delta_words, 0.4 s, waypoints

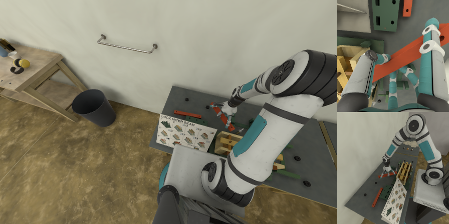R 405 750 410, -1 100 0, 92 0 40, 28, tips 0 -22 145, 100 -33 140, 12 18 145, -13 18 145, -89 -29 145. Base. Camera 949, 0 86 50, 100 0 0

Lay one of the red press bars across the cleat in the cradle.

R right 84 up 64 near 122 cw 19 close 15t500527482i500500500m496477488r505476487l500500500
